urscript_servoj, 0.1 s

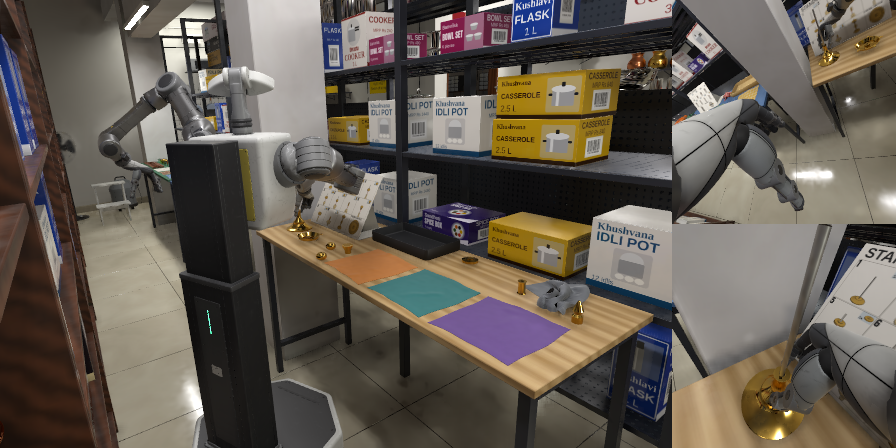R joints 72 2 -62 57 -139 52 -110, 647 290 85, -6 40 -91, 99 17 1, 28, tips 14 20 134, 17 81 135, 7 47 80, -11 43 71. L joints 136 75 94 102 -105 -84 -148, 100 652 269, 0 0 -100, -100 0 0, 104, tips 9 10 133, 25 -112 135, 7 -113 135, -11 -113 131. Torso joints 732. Base. Camera -915 -985 597, 79 54 -28, 55 -83 -6
servoj([1.2581, 0.0269, -1.0825, 0.9924, -2.4227, 0.9109, -1.9126]) # right
rq_move(186) # right
set_thumb([0.014, 0.020, 0.134]) # right
set_index([0.017, 0.081, 0.135]) # right
set_middle([0.007, 0.047, 0.080]) # right
set_ring([-0.011, 0.043, 0.071]) # right
servoj([2.3733, 1.3147, 1.6373, 1.7852, -1.8262, -1.4647, -2.5775]) # left
rq_move(0) # left
set_thumb([0.009, 0.010, 0.133]) # left
set_index([0.025, -0.112, 0.135]) # left
set_middle([0.007, -0.113, 0.135]) # left
set_ring([-0.011, -0.113, 0.131]) # left
set_torso([0.732])
set_base([0.000, 0.000, 0.0000])

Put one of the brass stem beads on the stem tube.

servoj([1.2586, 0.0376, -1.0821, 1.0075, -2.4193, 0.9173, -1.9107]) # right
rq_move(185) # right
set_thumb([0.013, 0.019, 0.134]) # right
set_index([0.017, 0.083, 0.135]) # right
set_middle([0.007, 0.047, 0.079]) # right
set_base([0.000, 0.000, 0.0001])
